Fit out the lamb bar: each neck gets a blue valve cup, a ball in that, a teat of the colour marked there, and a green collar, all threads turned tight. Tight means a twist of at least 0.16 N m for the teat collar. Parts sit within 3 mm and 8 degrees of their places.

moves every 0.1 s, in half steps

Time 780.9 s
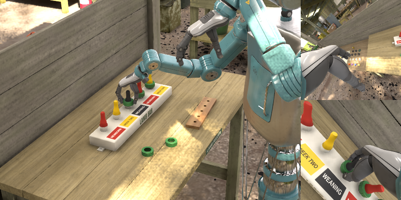C529 R471752704500600499408501540040t514519624i524574625m506573625e559725725 L533639562500600500597500525096t515512623i521394624m504394625e590641528

R499500497502612501500
R499500497503612499500
R499500497503614499500
R498500499503612499500
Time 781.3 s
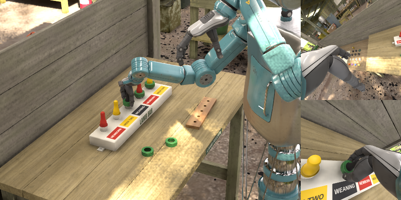C529 R471752704500600499458501591040t513518624i524573625m506573625e550721704 L533639562500600500597500525096t515512623i521394624m504394625e591641528

R496500498503602499500t504514498
R496500498503592499500
R498500499502574501500
R499500497500542500500
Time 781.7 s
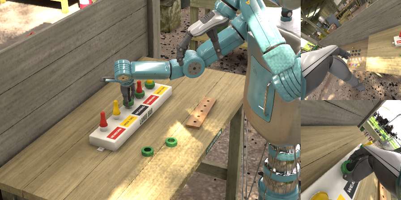C529 R471752704500600500527500596040t513518624i524573625m506573625e537705693 L533639562500600500597500525096t515512623i521394624m504394625e591641528

Rt506515498i500494499
hold
hold
R498500499501494498500t503509498i499496499m500496499
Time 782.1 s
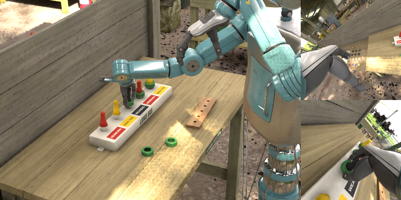C529 R471752704500600500530500595040t514519624i524574625m506573625e536702692 L533639562500600500597500525096t515512623i521394624m504394625e591641528

R498500499501488498500t500502500i500499500m500499500
R497500501500480500500t499499500i500501500m500501500
R497500501500468500500t499498500i500501500m500501500
R498500499501438498500t500498500i500502500m500502500e541562531
